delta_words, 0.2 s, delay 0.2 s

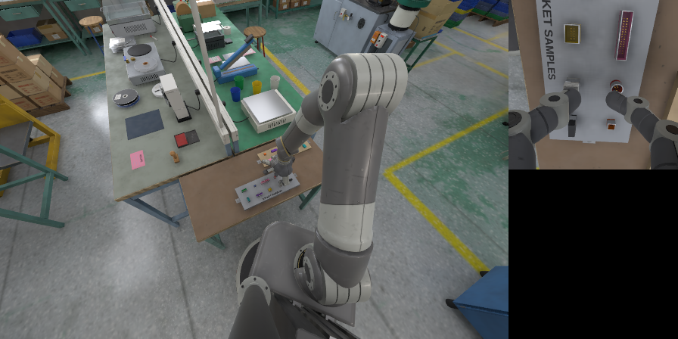R 133 813 417, 0 100 -1, -43 1 90, 27, tips 0 -26 176, 30 123 158, 0 24 178, -30 123 158. Base. Head 20 60. Camera 884, 0 87 50, 100 0 0

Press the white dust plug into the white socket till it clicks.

R right 1 down 15 near 2 tipaway 0t500500500i500500500m500500500r500502500 B500500500
